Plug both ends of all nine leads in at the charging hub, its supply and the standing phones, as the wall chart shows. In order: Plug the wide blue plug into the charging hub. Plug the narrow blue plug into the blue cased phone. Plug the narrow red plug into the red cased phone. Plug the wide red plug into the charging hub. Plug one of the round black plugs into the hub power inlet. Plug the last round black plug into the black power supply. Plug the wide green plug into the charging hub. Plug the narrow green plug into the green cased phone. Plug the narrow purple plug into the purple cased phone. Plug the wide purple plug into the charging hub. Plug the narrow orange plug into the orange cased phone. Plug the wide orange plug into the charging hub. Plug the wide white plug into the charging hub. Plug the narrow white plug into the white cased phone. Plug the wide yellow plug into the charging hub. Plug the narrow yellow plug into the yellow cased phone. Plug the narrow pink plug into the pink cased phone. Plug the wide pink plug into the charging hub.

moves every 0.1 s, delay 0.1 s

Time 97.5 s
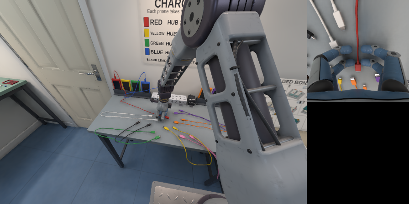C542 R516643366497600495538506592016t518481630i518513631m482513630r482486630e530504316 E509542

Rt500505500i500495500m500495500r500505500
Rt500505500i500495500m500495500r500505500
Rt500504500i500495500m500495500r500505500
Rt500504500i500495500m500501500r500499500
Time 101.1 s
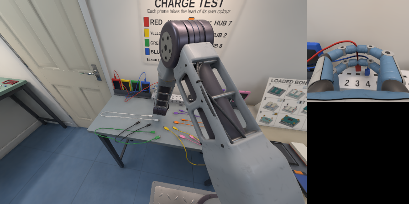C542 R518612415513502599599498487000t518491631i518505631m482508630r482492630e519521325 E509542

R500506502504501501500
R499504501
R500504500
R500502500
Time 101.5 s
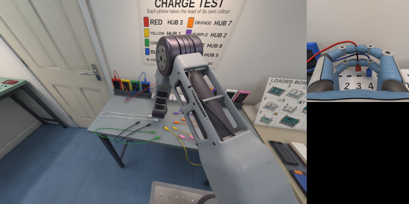C542 R518614416515494599599502485000t518491631i518505631m482508630r482492630e517527328 E509542

R500502500
R500501500
hold
hold
hold
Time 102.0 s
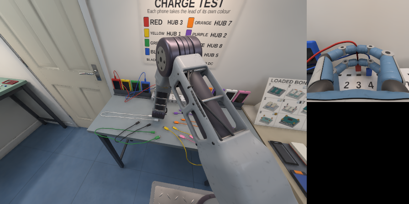C542 R518615416515494599599502485000t518491631i518505631m482508630r482492630e517528329 E509542

hold
R500501501500501500500
R500502502497503501500
R500503502495504501500
R499504501
R500506500
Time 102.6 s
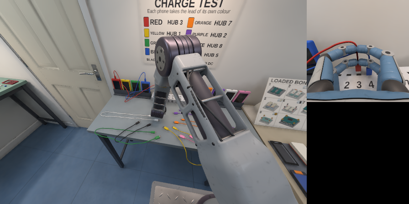C542 R519616416519498598598502481000t518491631i518505631m482508630r482492630e516527328 E509542

R500507500
R501506500
R500507500
R501508500
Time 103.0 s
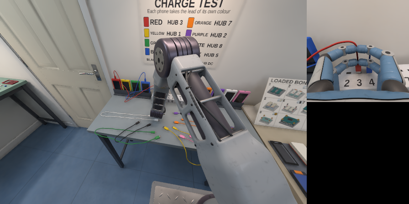C542 R518617416519498598598502481000t518491631i518505631m482508630r482492630e516529328 E509542

R500509500
R501510500i500493495m500494497r500506497
R500512500t500505497i500492495m500493496r500507497
R501513500i500491494m500492496r500508496
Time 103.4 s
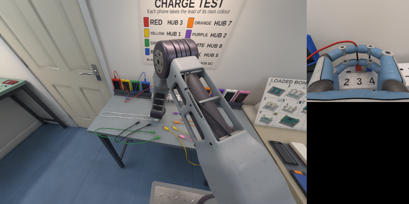C542 R518619417519498598598502481000t518491631i518505631m482508630r482492630e515530329 E509542

R500512500t500506497i500490494
R501514500t500507496i500489493m500491495r500509495
R500500500m500490494r500510494
Rt500508495i500488492m500489494r500511494
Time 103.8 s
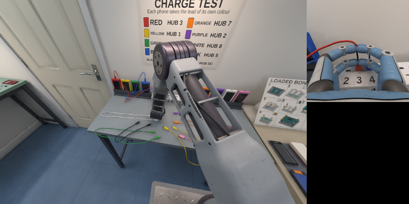C542 R518620417519498598598502481000t518491631i518504631m482508630r482492630e515531330 E509542

R500501501i500487491m500488493
Rt500509495i500486491m500487493r500512493
Rt500509494i500485490m500486492r500513492
Rt500510493i500484489m500486491r500514491
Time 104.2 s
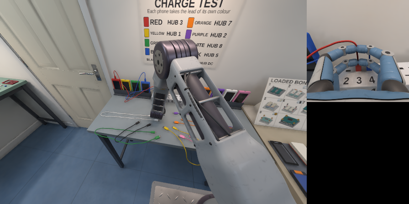C542 R518619416519499598598502481000t518491631i518504632m482508630r482492630e515530329 E509542

R500501500t500507494i500488491m500489493r500511493
Rt500496499i500503497m500502498r500498498
R500500499t500483500i500520499m500518500r500482500
R500500498t500478501i500527500m500523501r500477501
R499499495m500525501r500476501
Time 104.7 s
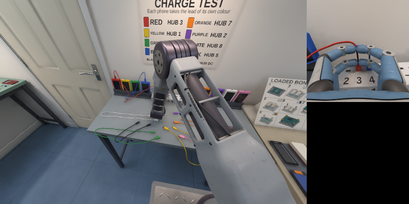C542 R518619416519499598598502481004t518487630i518507629m482510629r482490629e515530329 E509542

R498498490m500513500r500488500
R496496486498499499500m500507500r500496500
R493493484495497497500m500501500
R489490486489494493500t500500499m500499500
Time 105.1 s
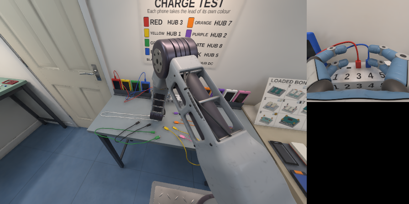C542 R517618412518500598598501482046t519469631i518531631m482533630r482468630e514526327 E509542

R486488491482491488500
R483488493477487484500
R480490492477484482500m500499500
R477492488478482481500
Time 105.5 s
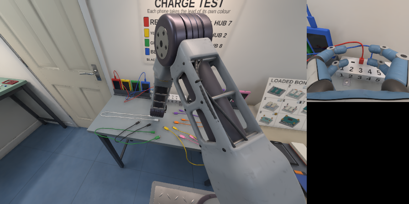C542 R511615408507523597598480498047t519469630i518531631m482532630r482469630e519510317 E509542

R475495484479480480500
R473497480481478481500
R472500476482477481500
R472502471483476482500
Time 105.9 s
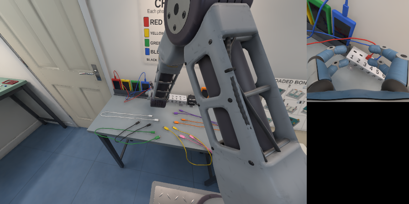C542 R502614402492546589588461528047t519469630i518531631m482531630r482469630e521500309 E509542

R472504468484476482500
R473507465484475482500
R473508463485474482500
R475509461486473483500
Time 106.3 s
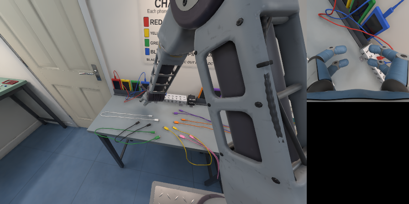C542 R489617387479570568556451567047t519469630i518531631m482531630r482469630e522492298 E509542

R475511460486473483500
R477511460486473483500
R478512461487473484500
R480513463487473484500
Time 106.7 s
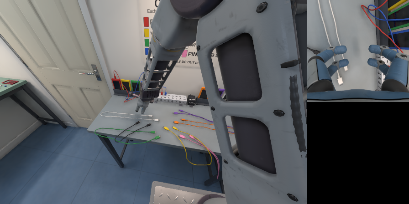C542 R480621372476585548519456588047t519469630i518531631m482531630r482469630e520490295 E509542

R480513464487472484500
R484514466487472485500
R487514469487472485500
R490514475487474486500
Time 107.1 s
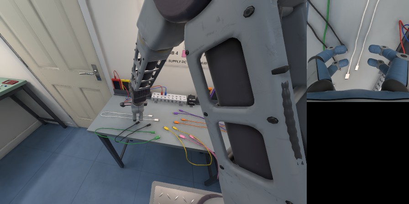C542 R473627356483596524475473593047t519469630i518531631m482531630r482469630e514491294 E509542

R493512482488476487500
R497510489491481490500
R499507494493486492500
R500505498495491495500
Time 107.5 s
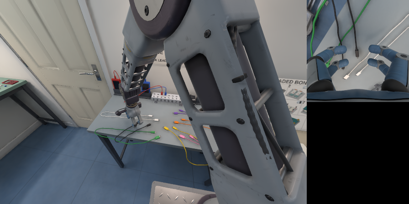C542 R471632348496600504443494582047t519469630i518531631m482531630r482469630e508496296 E509542

R499504500
R500503500
hold
R500501500
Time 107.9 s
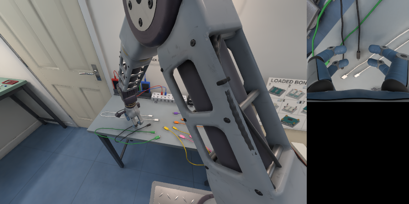C542 R471633347500600500436500577047t519469630i518531631m482531630r482469630e506499298 E509542

R500501500
hold
hold
hold
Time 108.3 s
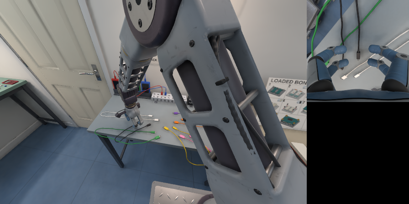C542 R471634347500600500436500577047t519469630i518531631m482531630r482469630e506499298 E509542

R499501500498501502500t500502500i500496500m500497500r500503500
R499503500496502505500t500504500i500495500m500495500r500505500
R499508501495502507500i500495500
R499512501495502507500t500506500i500495500m500495500r500505500
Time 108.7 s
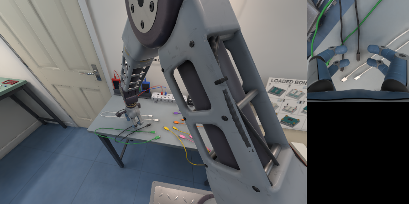C542 R470634347496600496437500578041t519471630i518528631m482528630r482472630e507499299 E509542

R499514501496502505500i500495500m500495500r500505500
R499513500497502504500i500495500m500495500r500505500
R500512500t500502500i500495500m500495500r500505500
R500509500t500502500i500495500m500495500r500505500
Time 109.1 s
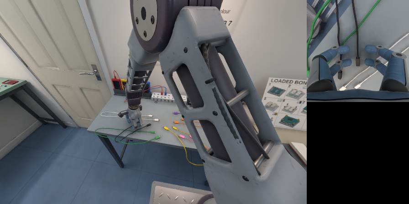C542 R469640347489599491440500580030t519476630i518523631m482523630r482477630e507502304 E509542

R500505500t500503500i500495500m500495500r500505500
R500504500t500503500i500495500m500495500r500505500
Rt500504500i500495500m500495500r500505500
Rt500504500i500495500m500495500r500505500
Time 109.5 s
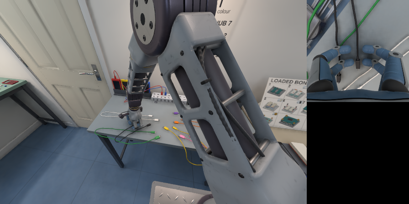C542 R470642347488599491440500580022t518479631i518517631m482517630r482483630e507504305 E509542

Rt500504500i500495500m500495500r500505500
Rt500504500i500495500m500495500r500505500
Rt500504500i500495500m500495500r500505500
Rt500504500i500495500m500501500r500500499
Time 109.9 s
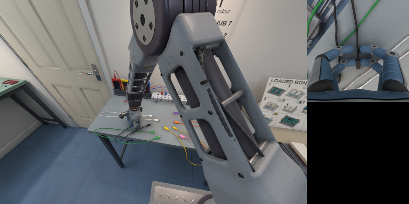C542 R470642347488599491440500580011t519484631i518511631m482512631r482488631e507504305 E509542

Rt500505500i500495500m500501500r500499500
Rt500505500i500495500
Rt500505500
Rt500504500
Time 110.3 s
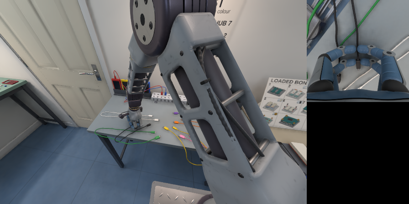C542 R470642347488599491440500580000t519490631i518506631m482513631r482487631e507504305 E509542

Rt500504500
Rt500504500
Rt500501499i500497498m500497499r500503499
Rt500500498i500495497m500496498r500504498
Rt500501498i500494497m500495498r500505498
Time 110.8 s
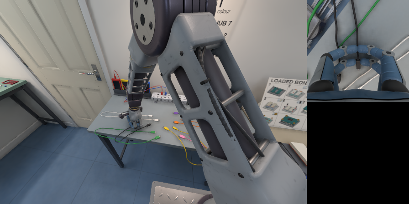C542 R470642347488599491440500580000t519493631i518506632m482513631r482488631e507504305 E509542

hold
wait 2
Rt500507496i500489493m500489494r500511494
Rt500513491i500481486m500481488r500518488
Rt500515490i500479483m500478485r500521485
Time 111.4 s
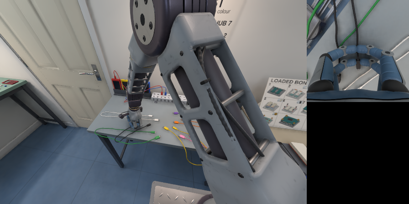C542 R470642347488599491440500580000t519492630i518504631m482512630r482489630e507504305 E509542

Rt500514490i500479483
hold
Ri500479484
R502494502501501501500
R505485505503504502500
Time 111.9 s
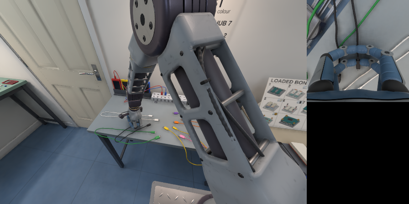C542 R470642347488599491440500580000t519493630i518503630m482511630r482489630e507504305 E509542

R510479510506511503500t500511492i500482486m500481488r500519488
R513479516509520505500t500507495i500488491m500486492r500514492
R518482520511527507500t500502497i500494495m500492496r500508496
R521483522512530508500t500499499i500499499m500497499r500503499
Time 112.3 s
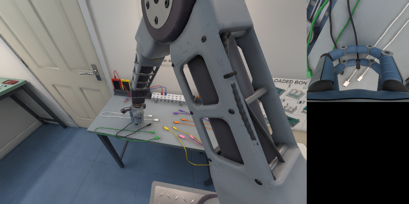C542 R474634352482598504457489589000t519493630i518503630m482511630r482489630e512498302 E509542

R525483524512531508500t500499499i500500499
R528483527511530507500
R531484529511530507500
R533486529512530508500
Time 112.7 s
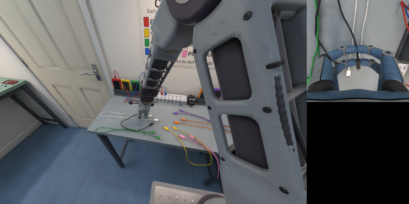C542 R484627363479594528499472596000t519491630i518504630m482512631r482488631e520492298 E509542

R536486529513530508500
R539487530513530508500
R542487530513530508500
R543488531513530508500i500498499
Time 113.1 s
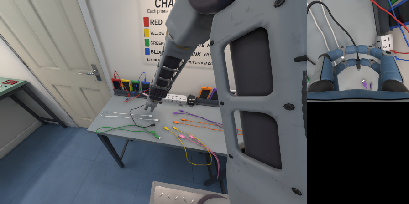C542 R499621376485585551542458581000t519491630i518504630m482512631r482488631e526489296 E509542

R544490530514529508500
R545491530515529508500
R546491528516529508500t500501500
R546492527516528508500
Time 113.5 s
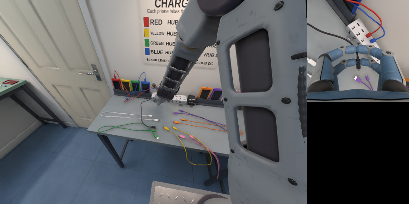C542 R517616389501572570574453548000t519491629i518504630m482512631r482488631e530490299 E509542

R546494525517527508500i500498499
R545495524518527508500
R544497522520527508500
R543499520521526507500t500502499
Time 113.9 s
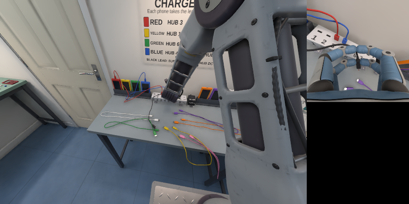C542 R539613400525553581591458499000t519491630i518504630m482512631r482488631e533496308 E509542

R540501517522525506500t500507496i500490494m500489493r500511493
R538502515523524506500t500512493i500483488m500481488r500519488
R533505512524522505500t500514491i500480485m500478485r500522485
R529507510526521504500i500480485
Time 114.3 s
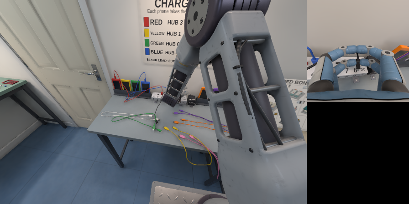C542 R553612406546533582588471463000t519493629i518503629m482511630r482489630e532504316 E509542

R523509507526518503500
R517510505524515502500
R511508503520511501500t500514491i500479485
R505507503516508500500
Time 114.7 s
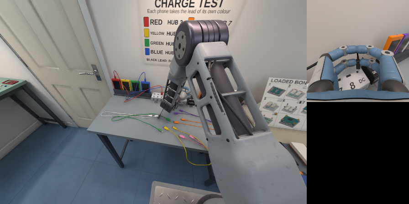C542 R563615408564508577577492437000t519493629i518503629m482511630r482489630e530519327 E509542

R503505501510505500500
R501505501
R500503500
R500503500500500499500
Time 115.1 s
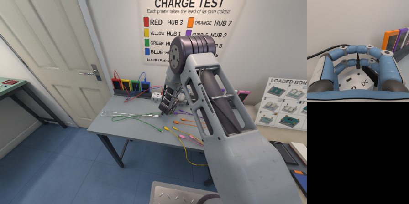C542 R564616409568499573573500432000t519493630i518503630m482511630r482489630e528528332 E509542

R500502500
R500502500
R500502500
hold
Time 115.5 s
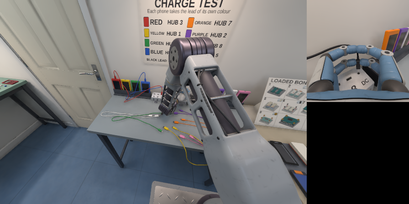C542 R564617409568499573573499432000t519493630i518503630m482511630r482489630e528529332 E509542

hold
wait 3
R500501500501500500500
R500503499502500500500
R500505498
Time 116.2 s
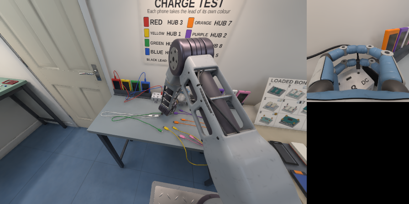C542 R564618409568498573573500432000t519493630i518503630m482511630r482489630e528530333 E509542

R500505499501500499500
R500505500
R500506500
R500506499
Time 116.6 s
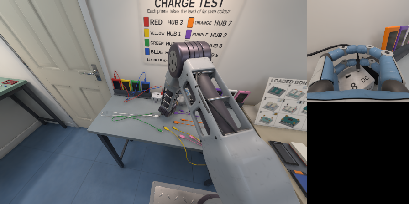C542 R564620408568497573573500432000t519493630i518503630m482511630r482489630e527532334 E509542

R500507500
R500508500
R500509499
R500510499
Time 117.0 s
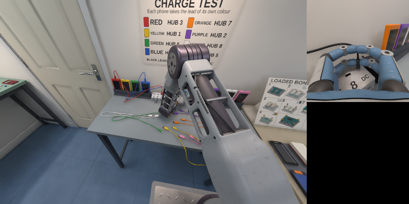C542 R564621409568496573573500432000t519493630i518503630m482511630r482489630e527534335 E509542

R500512499
R500512499
R500512499
R500512499
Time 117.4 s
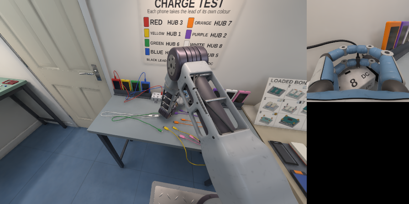C542 R564624409568496573573500432000t519493630i518503630m482511630r482489630e527536336 E509542

hold
hold
hold
hold
Rt500515490i500478483m500477483r500523484
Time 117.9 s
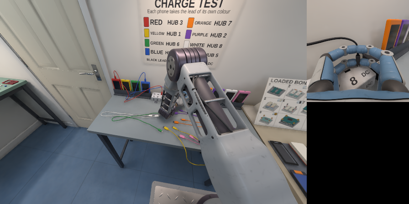C542 R564625409568496573573500432000t519493630i518503630m482511631r482489630e527537336 E509542

R499507498t500515489i500477482m500476482r500524483
Rt499516489i500476481r500524482
R499509497
R499510498m500475482r500525482
R499512498
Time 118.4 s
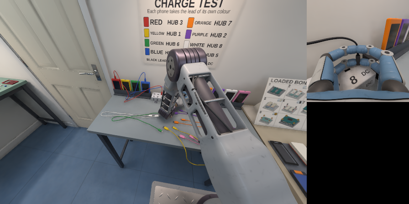C542 R564625408568496573573501432000t518494630i518503630m482511631r482489630e527537336 E509542

R499514498
R500516498t501516488m500475481
R500518498
R500520498
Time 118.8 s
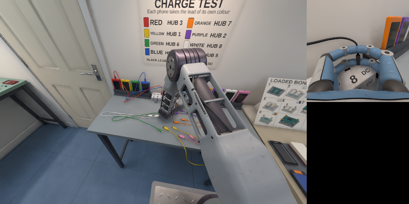C542 R564626409568498573573502432000t518494630i518503630m482511631r482489631e527538336 E509542

R500501501500500500500
hold
hold
hold
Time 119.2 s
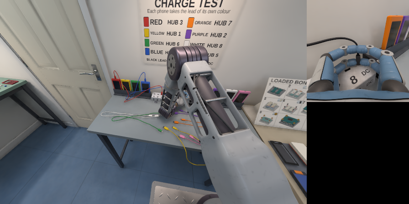C542 R564625408568499573573502432000t519494630i518503630m482512631r482490631e527536335 E509542

hold
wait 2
Rt500512490i500480484m500478484r500521484
R499501500t500499498i500497494m500493493r500506493
R498501499t500482501i500519500m500512499r500487499
